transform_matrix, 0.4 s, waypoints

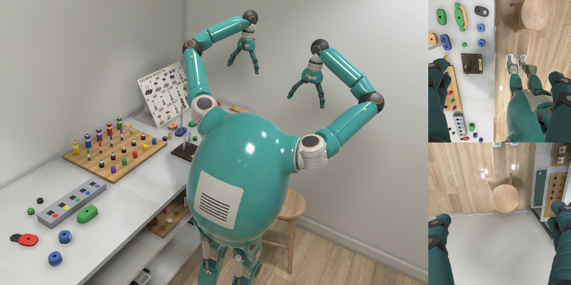R 361 -89 1233, 0 0 -100, 0 100 0, 126, tips 0 -75 146, 12 74 147, -12 74 147. L 435 268 1263, 0 0 -100, 0 -100 0, 126, tips 0 75 145, 12 -74 147, -12 -74 147. Base. Camera -1093 -429 1896, 74 39 -55, 52 -85 9
right matrix: -1.000 0.002 0.000 0.361 0.002 1.000 0.002 -0.089 0.000 0.002 -1.000 1.233; gripper: 0.126; thumb: 0.000 -0.075 0.146; index: 0.012 0.074 0.147; middle: -0.012 0.074 0.147
left matrix: 1.000 0.000 0.003 0.435 0.000 -1.000 -0.003 0.268 0.003 0.003 -1.000 1.263; gripper: 0.126; thumb: 0.000 0.075 0.145; index: 0.012 -0.074 0.147; middle: -0.012 -0.074 0.147
base: 0.000 0.000 0.000

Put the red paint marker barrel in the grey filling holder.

left matrix: 0.999 0.032 0.001 0.437 0.032 -0.999 -0.011 0.269 0.000 0.011 -1.000 1.258
